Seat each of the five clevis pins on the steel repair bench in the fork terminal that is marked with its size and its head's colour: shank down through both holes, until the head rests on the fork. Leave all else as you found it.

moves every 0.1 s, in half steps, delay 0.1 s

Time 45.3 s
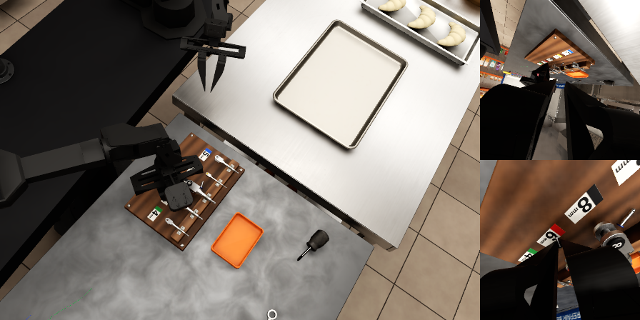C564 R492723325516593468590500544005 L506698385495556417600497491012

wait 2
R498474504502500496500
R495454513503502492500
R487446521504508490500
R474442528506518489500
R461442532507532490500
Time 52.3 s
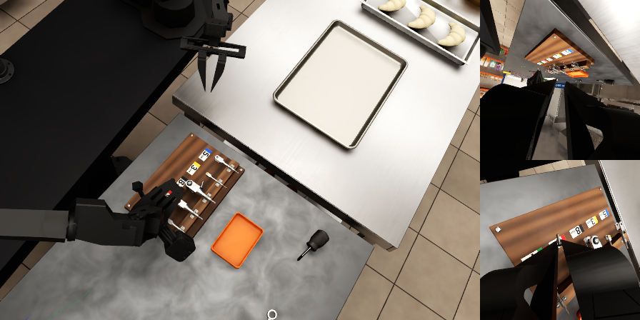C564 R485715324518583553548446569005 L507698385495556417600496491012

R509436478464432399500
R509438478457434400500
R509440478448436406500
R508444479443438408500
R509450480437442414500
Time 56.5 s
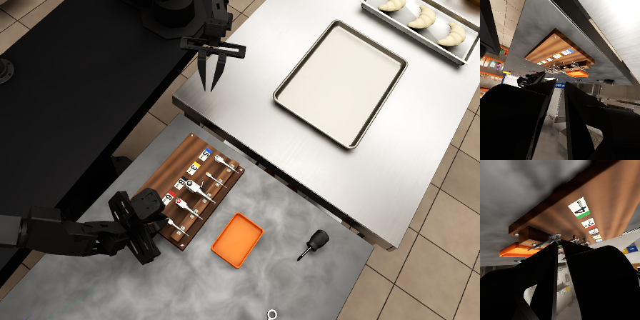C564 R489717314559570540441505580005 L507698385495556417600496491012

R501500499499500499508
hold
hold
L501482499
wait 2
L503492483506484535505
L502500468517468573500
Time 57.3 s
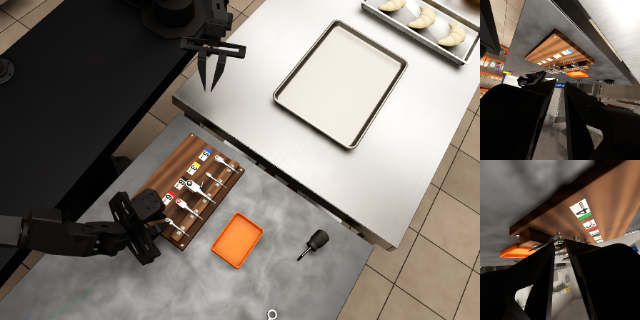C564 R489718314559570539440505580013 L506698385494556418600500493015

L503510448526454600500
L501512435533450601500
L502512424540444597500
L502512415546440592500
L498514411548434584500
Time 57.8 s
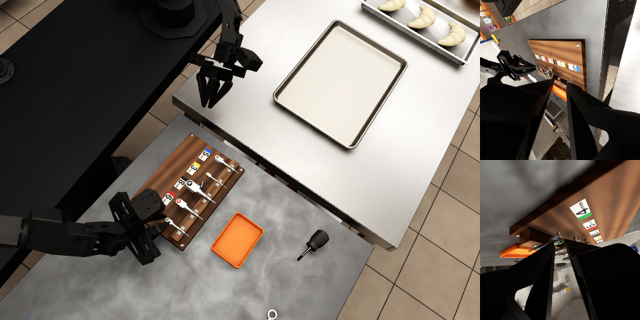C564 R489718314559570539441505580013 L507703373479566428566564539017

L496516409551428576500
L498516408551420570500
L498516408552416563500
L501514411550412555500
L502514412547406549500
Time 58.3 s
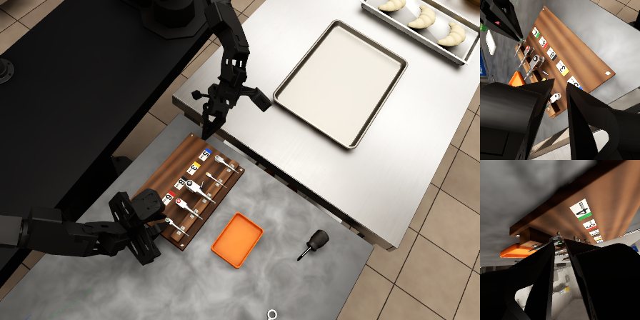C564 R489718314559570539441505580013 L507710356478580444489555583017

L500514414544400543500
L499516415539396538500
L497518419533404529500
L499520426524418519500
L500516445513446510500
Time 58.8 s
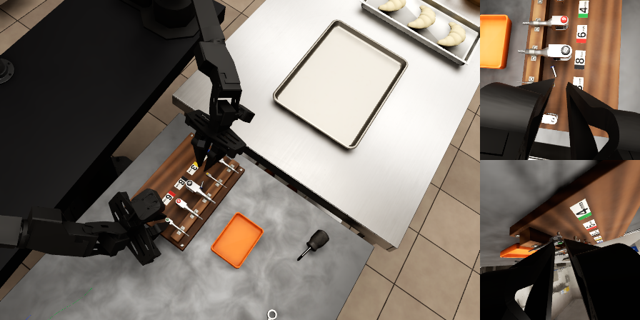C564 R489718314559570539441505580013 L507717340489590458422519560017

L502508462
L503498475
L505490485
hold
L500480492
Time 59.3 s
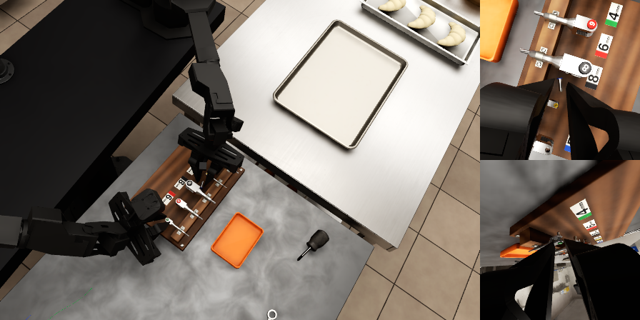C564 R489718314559570539441505580013 L507722336492591460415515551017

hold
hold
L500478492
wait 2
L500480489
L499482487
L497484486
L496488484
L496488484
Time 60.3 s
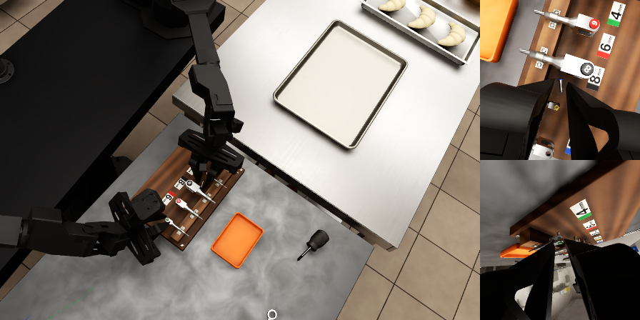C564 R489718314559570539441505580013 L507722336492591460415515551017

L496488487
L496490490
L496494493496500498500
L496496496497500500500
hold
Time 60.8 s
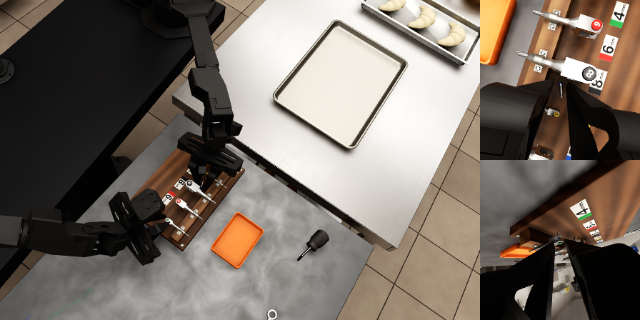C564 R489718314559570539441505580013 L507724334493591459415516551017

hold
hold
L497492497497500500483
hold
hold
hold
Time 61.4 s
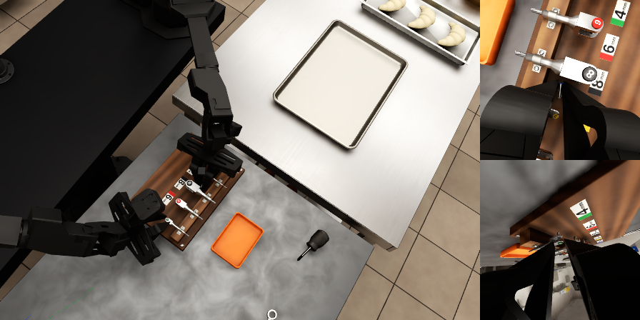C564 R489718314559570539441505580014 L506724334493591459415516551007

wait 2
L489458508496500501500
L476432518496500504500
L445422536498500510500
L420422546501502516500
L413444545501502516500
L424472537501504513500
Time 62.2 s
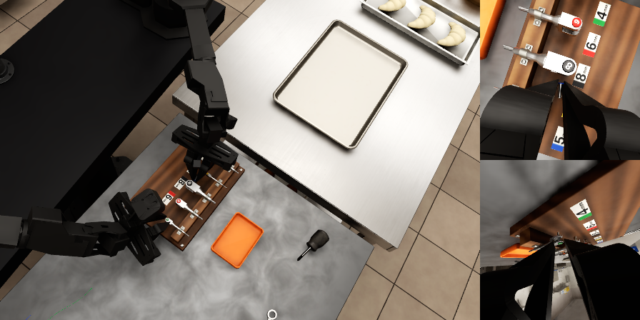C564 R489718314559570539441505580013 L499720340487592463414509551007

L451486522
L480486508
L496478501
L501474499
L502468496490500501500
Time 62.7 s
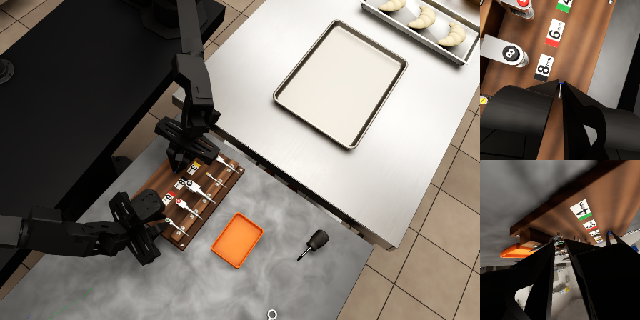C564 R489718314559570539441505580013 L491725344483593466415503552007

hold
hold
hold
hold
L502468496493500498510
L502468496493500498508
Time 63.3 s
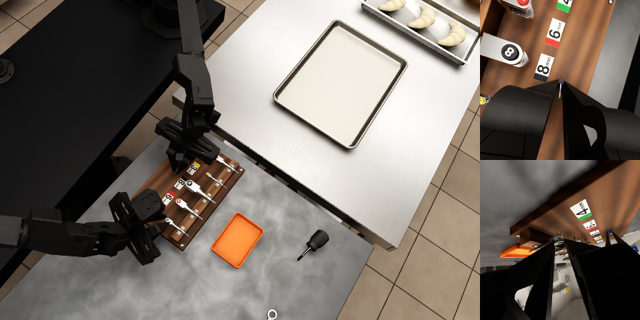C564 R489718314559570539441505580013 L491725344482592465415503552014

hold
hold
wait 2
R501466513517514506500 L508446511487512495500
R502446526534528518500 L515428524480530494500
R503450541554546537500 L523412542466556485500
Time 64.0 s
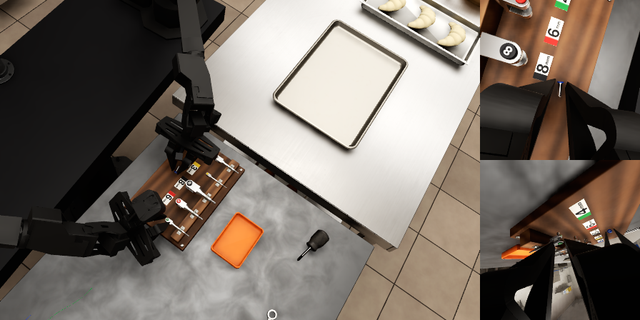C564 R488718314558571540448495585014 L491724346481592465419505558015

R506460555564556549500 L529408553454578478500
R507472562568564559500 L530414560445590469500
R507488560568570568500 L525422564440594463500
R510490554562572571500 L524428566437590458500
R512488553556574571500 L524432566435586452500
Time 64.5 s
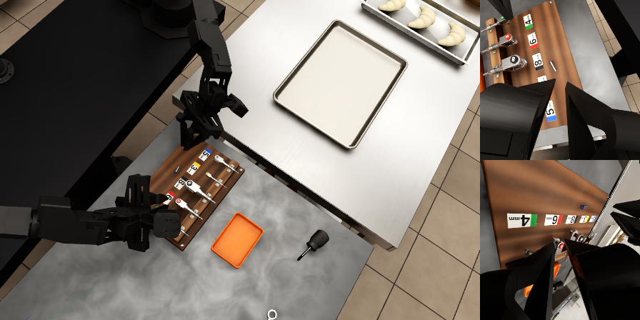C564 R488715325546574549508442581013 L496713358473583452476542587015

R512488553552578572500 L524434563435580446500
R512490553547580572500 L524438563435576441500
R512492553541582574500 L526440561436572434500
R510494551537584573500 L527442560436566428500
R512494550531588573500 L526446559439562422500
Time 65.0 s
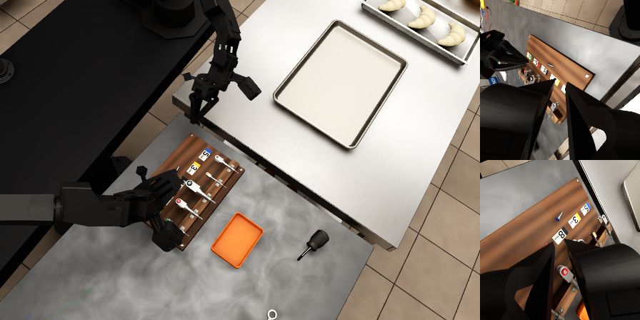C564 R489717334532580550580449531013 L501706371474572435549568555015

R513494551527588571500 L527448557442558417500
R512496550521586566500 L524452554448552411500
R512498547516578557500 L523454550451548406500
R511502534511554537500 L520458544457544400500
R508502523505528517500 L518464536464540402500
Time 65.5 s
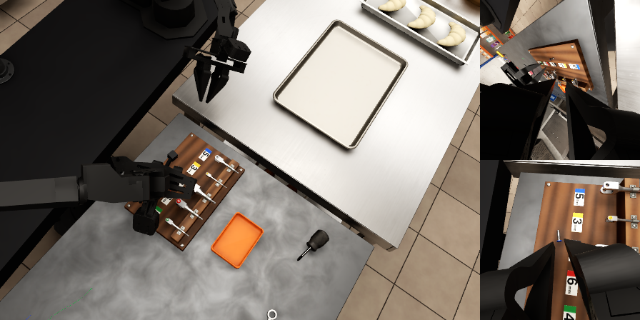C564 R490720343521586546595493470013 L505700382487560421596527504015

R510500510 L512470524475524430500
R510496504
L500480506492502489500
hold
L499482501
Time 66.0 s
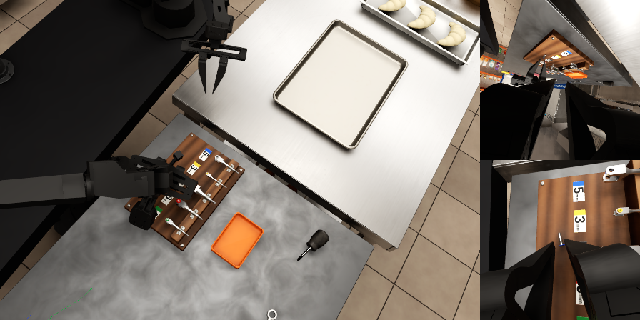C564 R490722344520587545594496466013 L507699385495556417600497492015

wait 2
R510488502
R511492500
R508500500
R506504500502500496500
R504506499501500499500
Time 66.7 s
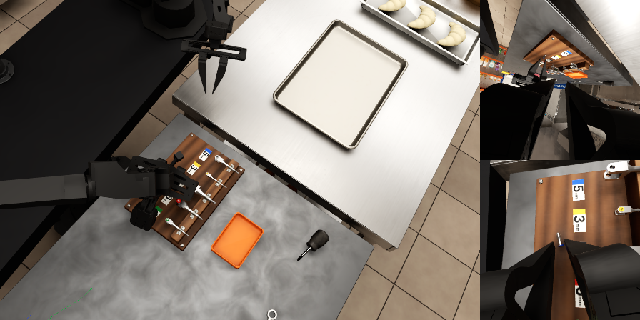C564 R491724344520587545594495467013 L507699385495556417600497492015

R501506499
R501504499
R500500500
R500498500
hold
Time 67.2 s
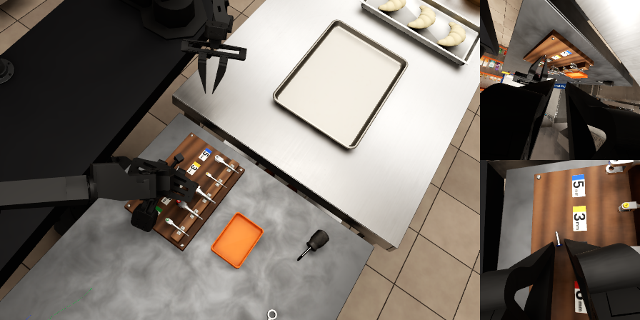C564 R491725344519587546594496467014 L507699385495556417600497492015

R500498500
hold
hold
R500498500500500497486
hold
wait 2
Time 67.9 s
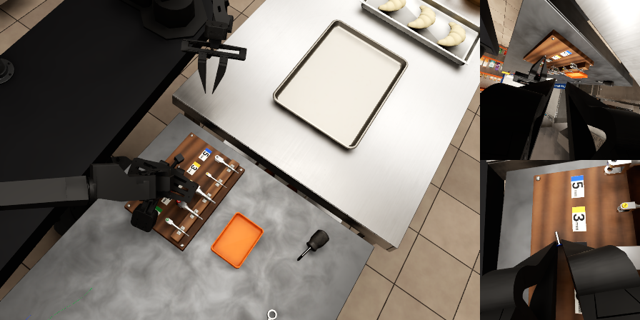C564 R491725344520586546594496466006 L507699385495556417600497492015

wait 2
R513470507496484484504
R527444513492464469500
R542430521484438446500
R549428525479418432500
R548438526473408423500
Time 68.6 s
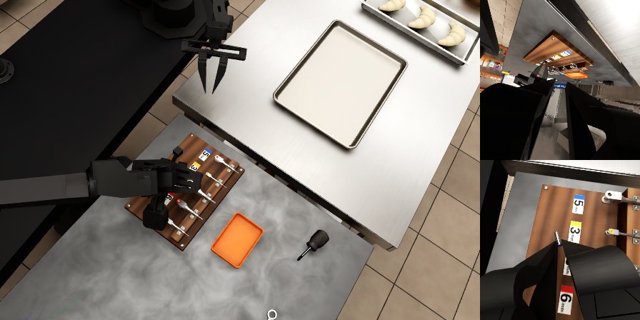C564 R495719346526585547596473496006 L507699385495556417600497492015

R548446526469406419500
R546448525466408419500
R548450526464410419500
R548452526459410417500
R548452526458410416500
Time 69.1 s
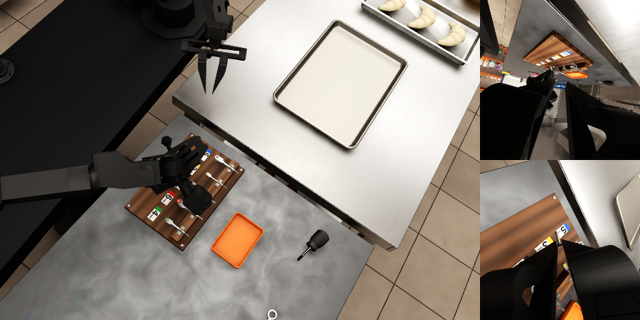C564 R503713350538579548548438563007 L507699385495556417600497492015

R545452526455412416500
R545452526452416416500
R545452526451418414500
R545454526448420414500
R543458525447426418500
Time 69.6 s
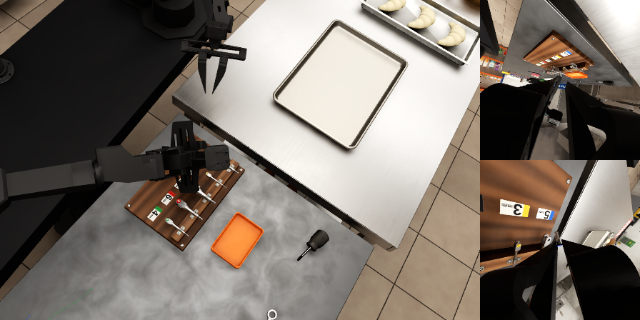C564 R511709354550570550465464586007 L507699385495556417600497492015

R542464521449434424500
R531476512466454444500
R521488502
R510498496497492489500
R503510489
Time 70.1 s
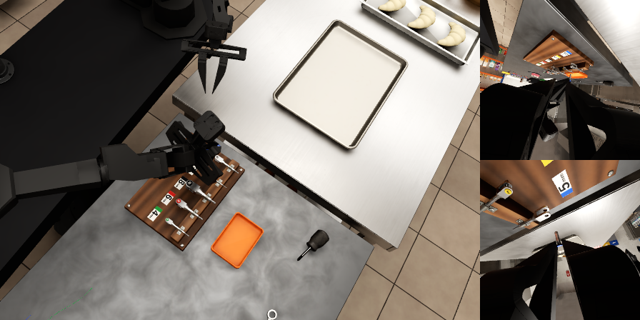C564 R516708356557564552432502573007 L507699385495556417600497492015

R500510489
R502502493501500499500
hold
hold
hold
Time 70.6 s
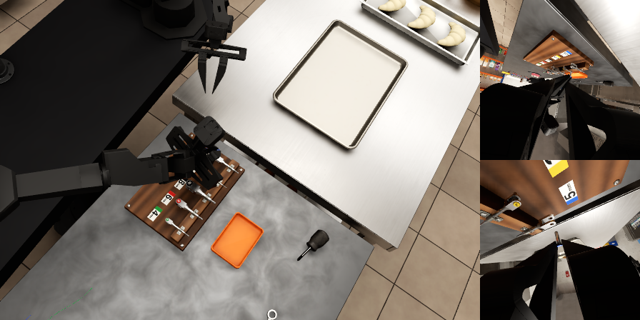C564 R515711355556564552432501573007 L507699385495556417600497492015

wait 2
R502492496501498499500
R503498494
R503500494500498500500
R504500493501498501500
R503496494
R504490496
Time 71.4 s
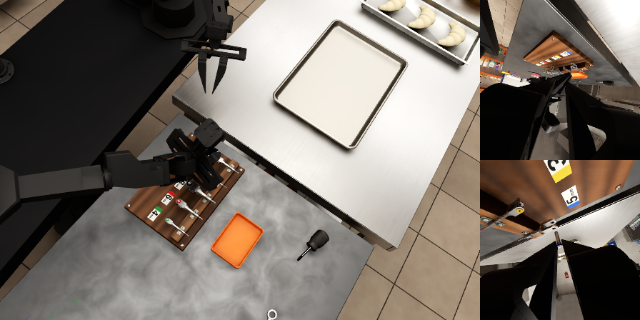C564 R515714355554566553430500572007 L507699385495556417600497492015

R507486496502500496500
R507490496
hold
hold
hold
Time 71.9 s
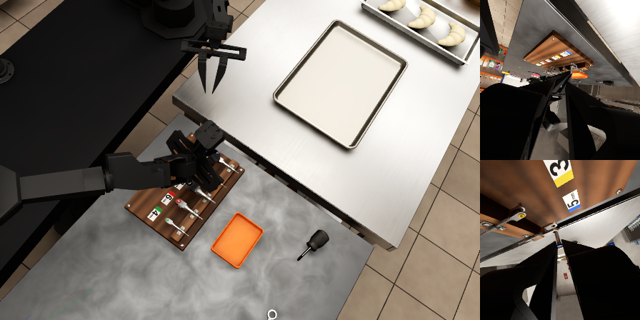C564 R515714355554565553430500571007 L507699385495556417600497492015

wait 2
R507460499502502493500
R507436502502502490500
R504432504502504490500
R500436506503504492500
R500458506503502492500
R501476501503500494500
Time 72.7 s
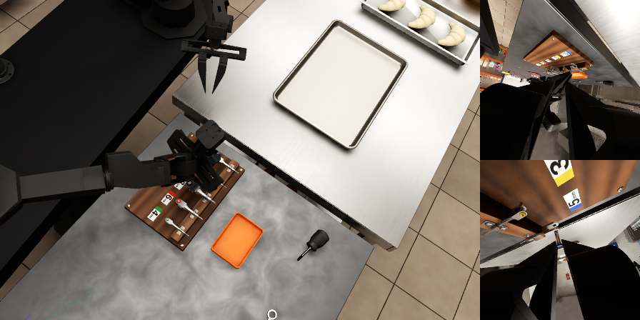C564 R515713355555566551431500573007 L507699385495556417600497492015

R503484497503498494500
R503484494503498497500
R504484493
R504486493
R504488496
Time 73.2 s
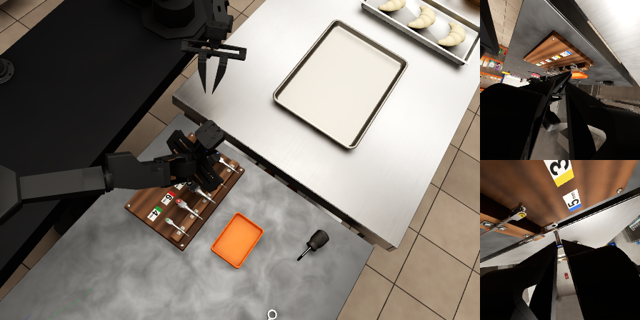C564 R515714354554566552430500572007 L507699385495556417600497492015

R504490499502498496500
R504490499
hold
hold
hold
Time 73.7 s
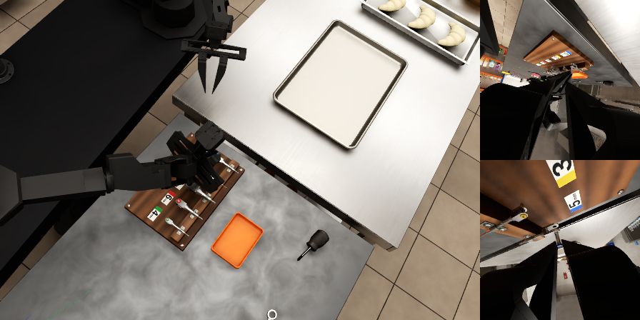C564 R515714355554565553429501571007 L507699385495556417600497492015

hold
R504494496501502499506
R504500496
R504506496
R504508496
hold
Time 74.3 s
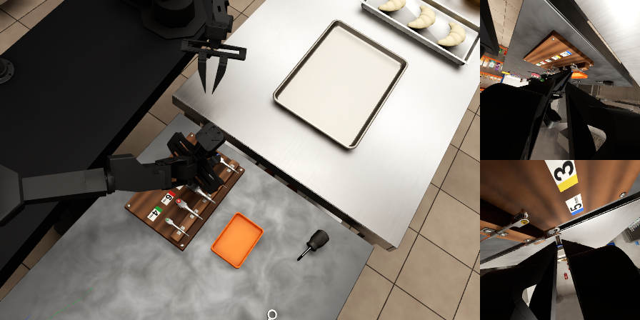C564 R515716354554565553430500571007 L507699385495556417600497492015

hold
hold
hold
hold
R503498494500502497507
R503500494
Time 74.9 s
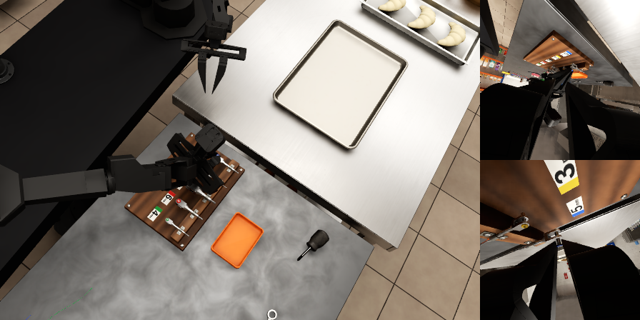C564 R516716355554565553430500571007 L507699385495556417600497492015

hold
R502498493500500497507
hold
hold
R502498493500502500500
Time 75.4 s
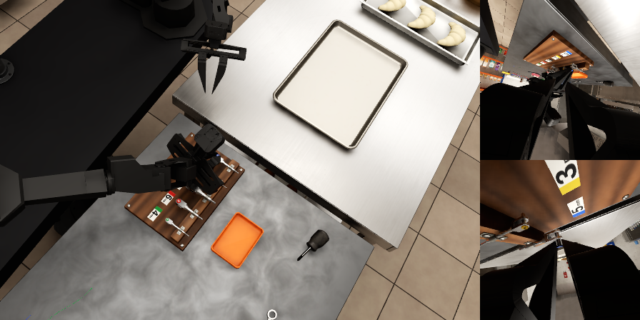C564 R516717355555564554429501571007 L507699385495556417600497492015

hold
hold
R502498493500502500510
R502498493500502500508
hold
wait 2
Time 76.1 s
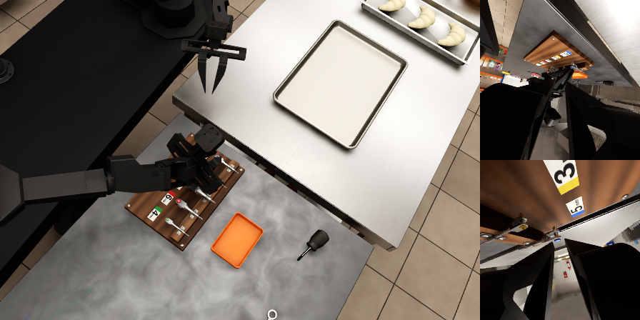C564 R516717355555564554430501571015 L507699385495556417600497492015

hold
R493450484502500496500
R485404476503500492500
R471358461
R464318451
R459314451
R457336455
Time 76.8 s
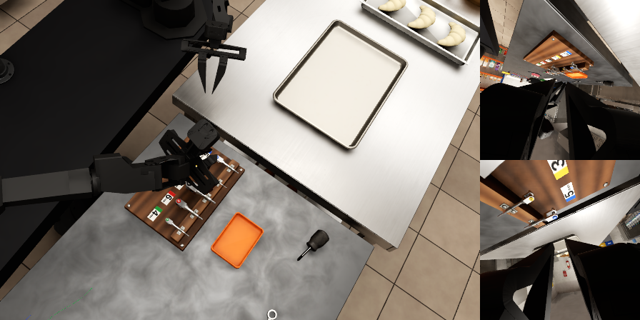C564 R511699349555564554429500571015 L507699385495556417600497492015

R467380468
R479418481
hold
hold
hold
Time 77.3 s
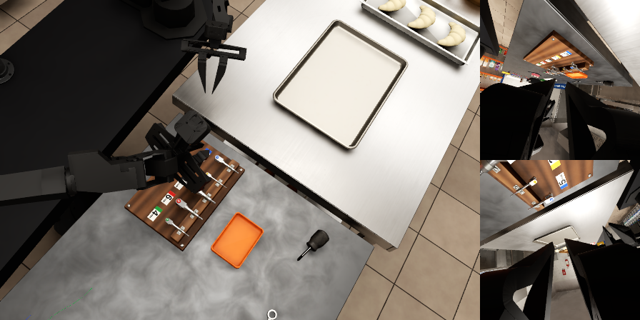C564 R507690345555564554429501571015 L507699385495556417600497492015

hold
hold
hold
hold
hold
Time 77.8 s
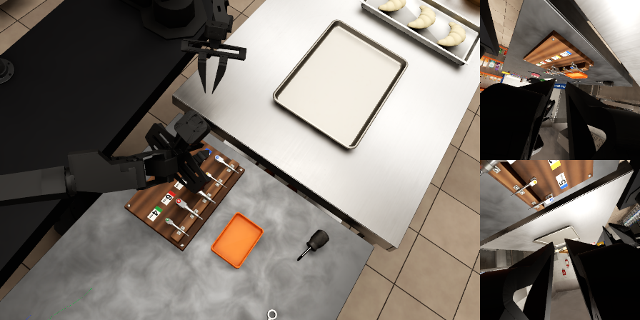C564 R507690345555564554429501571015 L507699385495556417600497492015

hold
